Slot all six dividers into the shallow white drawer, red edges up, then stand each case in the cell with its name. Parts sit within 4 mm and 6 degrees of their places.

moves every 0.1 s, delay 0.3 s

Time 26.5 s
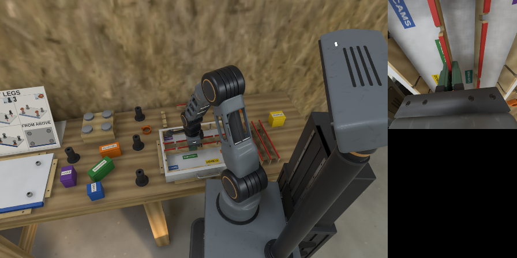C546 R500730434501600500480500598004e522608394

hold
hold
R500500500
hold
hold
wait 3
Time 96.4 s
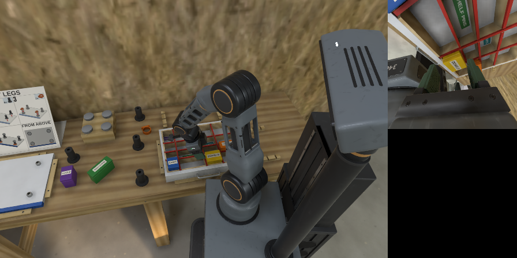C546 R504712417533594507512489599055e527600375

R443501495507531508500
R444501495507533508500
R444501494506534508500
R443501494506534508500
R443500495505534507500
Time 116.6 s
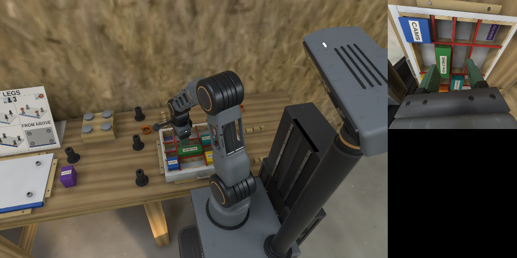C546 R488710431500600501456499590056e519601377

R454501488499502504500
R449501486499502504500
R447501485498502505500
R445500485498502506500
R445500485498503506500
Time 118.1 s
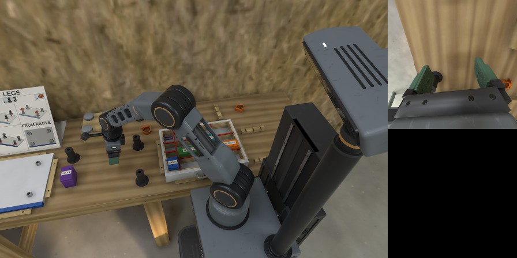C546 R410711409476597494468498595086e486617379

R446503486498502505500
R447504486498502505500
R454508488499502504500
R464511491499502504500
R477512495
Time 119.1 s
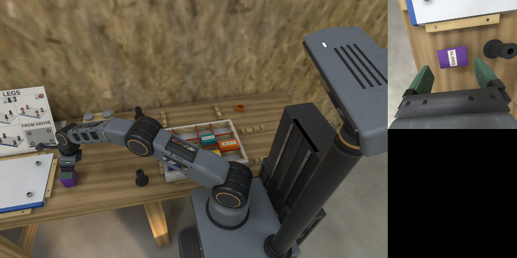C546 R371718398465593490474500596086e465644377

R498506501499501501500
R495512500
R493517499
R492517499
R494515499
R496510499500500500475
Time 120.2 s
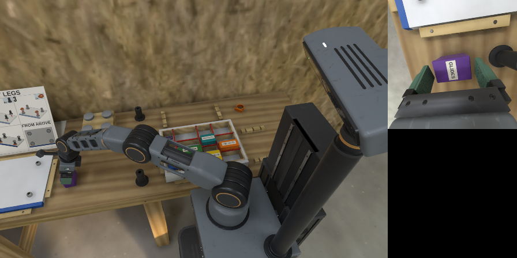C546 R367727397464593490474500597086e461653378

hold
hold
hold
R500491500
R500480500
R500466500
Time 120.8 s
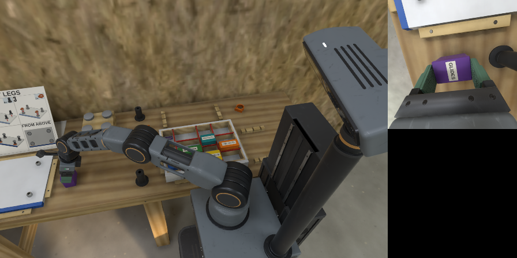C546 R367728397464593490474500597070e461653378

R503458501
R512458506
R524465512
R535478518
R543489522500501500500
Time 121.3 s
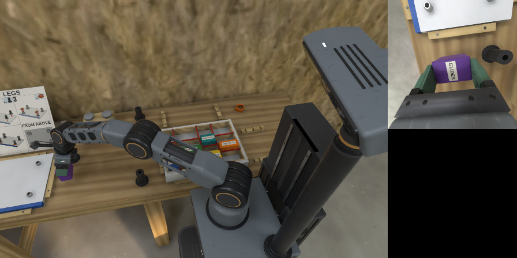C546 R369711398464593490474500597070e465643377

R547496524
R549498525
R548500525
R548501525500501499500
R547501525
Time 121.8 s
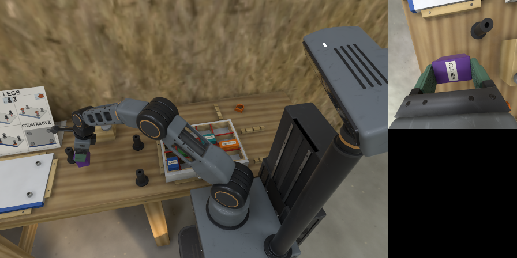C546 R391704410463592490475500597070e480624381

R548500525
R548500525
R547500525500501499500
R547500525
R548501525
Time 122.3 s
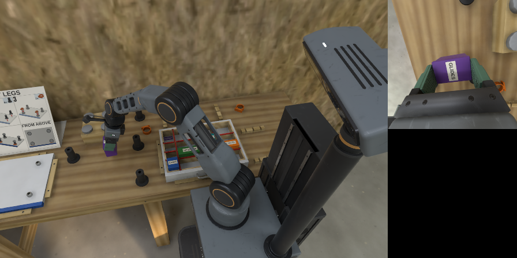C546 R417704424463592491476500597070e494614384

R548500525
R547500525500501500500
R547501525
R547501525
R547503525501501499500
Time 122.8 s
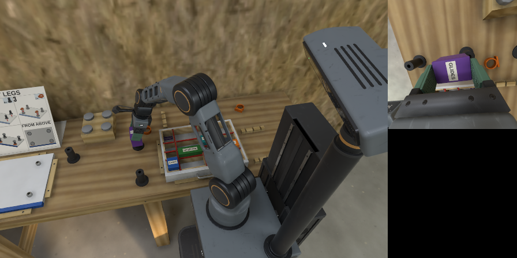C546 R442704438463593491478500597070e506609388

R546506524
R538511520
R528515515
R514516508
R504514503
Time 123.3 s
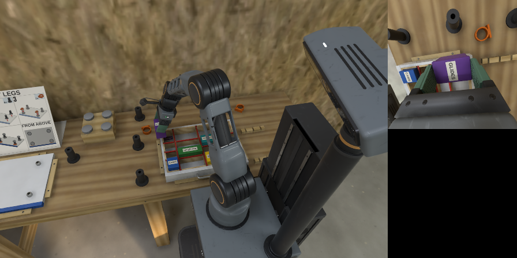C546 R466707450463593492479500598070e514609393

R500509500
R500504500
hold
hold
hold
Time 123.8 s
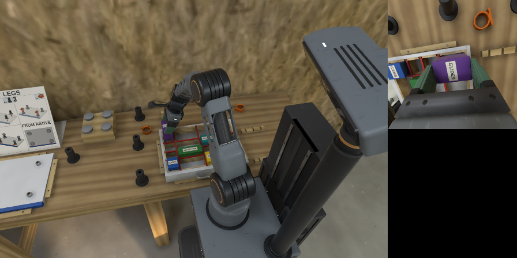C546 R470713452464593492479500598070e514611396

R500502498499501501500
R500504497
R500507498
R500508500
R500510500
R500512500
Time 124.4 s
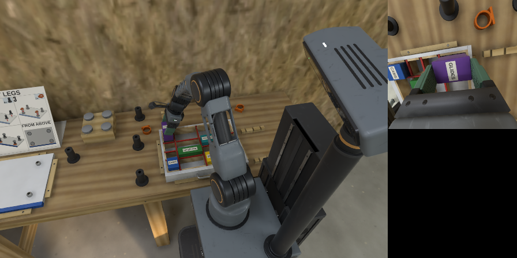C546 R470714452463592492480500598070e514612397

R500515500
R500517501500501500500
R500516500
R500513500
R500507500
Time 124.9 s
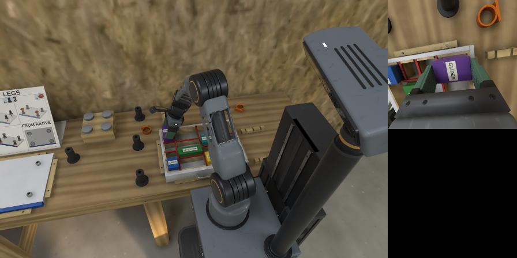C546 R470722452463592492480501598070e513615401

hold
R500501500
hold
R500501500500500500511
hold
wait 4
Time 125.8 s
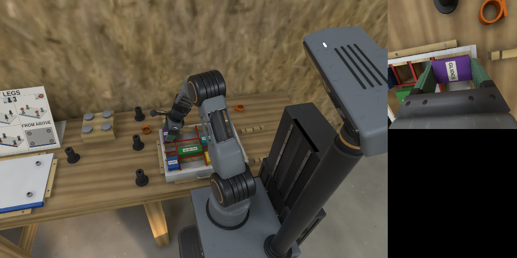C546 R470725452463593492481501598070e512617402

R500498500
R500490500
R500479500500500500513
R500465499
R500455499
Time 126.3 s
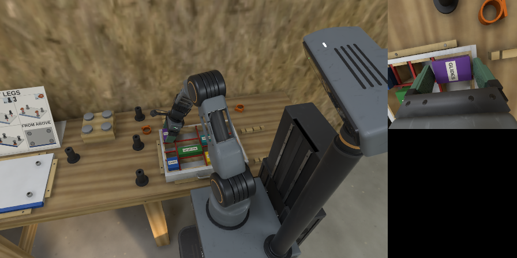C546 R470724452463593492480501598081e512616402

R500455499
R500461500
R500472500
R500483500
R500492500
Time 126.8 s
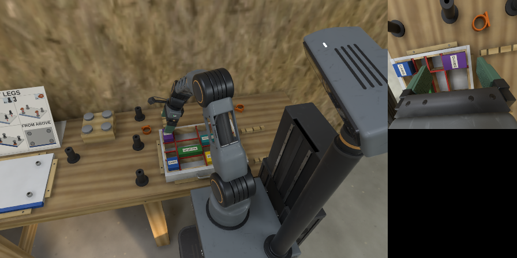C546 R470703452463592492481500598094e517608391

R500497500
hold
hold
hold
hold
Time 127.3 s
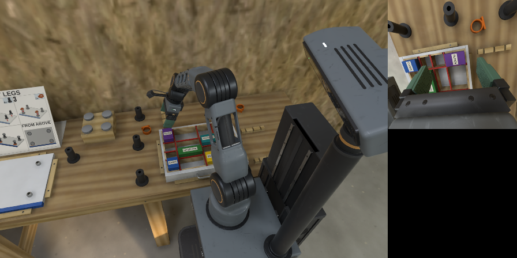C546 R470698452463592492481501598094e518606389

hold
hold
hold
hold
hold
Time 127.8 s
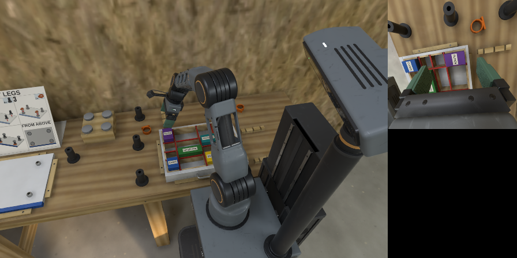C546 R470698452463592492481501598094e518606389

hold
hold
hold
hold
hold
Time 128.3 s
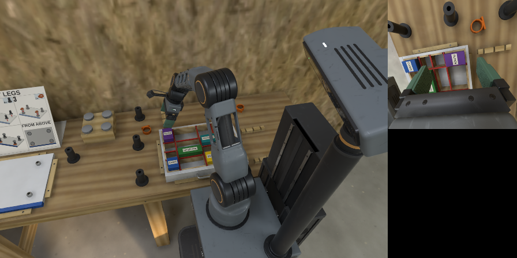C546 R470698452463592492481501598094e518606389

done
